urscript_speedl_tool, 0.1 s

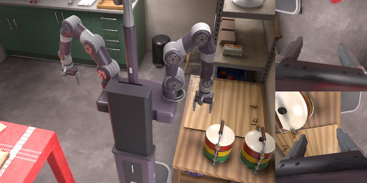R 320 1118 1074, 1 100 0, -97 1 25, 80. L -507 1129 1396, 0 100 0, -96 0 28, 94. Base. Camera 1396, -3 67 75, 100 5 0

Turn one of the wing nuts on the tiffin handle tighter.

halt
